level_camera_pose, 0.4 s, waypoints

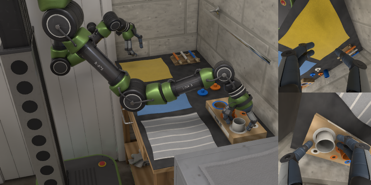R 352 787 1011, 10 98 14, -74 -2 67, 63, tips 0 -41 145, 12 39 147, -12 39 147. L -44 730 1612, 33 94 8, 56 -26 79, 54, tips 0 36 146, 12 -35 146, -12 -35 146. Base. Camera 1649, -2 53 85, 100 5 0
R588697503510598514426498567063t500500500i500500500m500500500 L489682653533594508556474579054t500500500i500500500m500500500 B500500500

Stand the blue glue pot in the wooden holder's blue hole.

R586683510511598514426498567071t500496500i500504500m500504500 Lt500500499
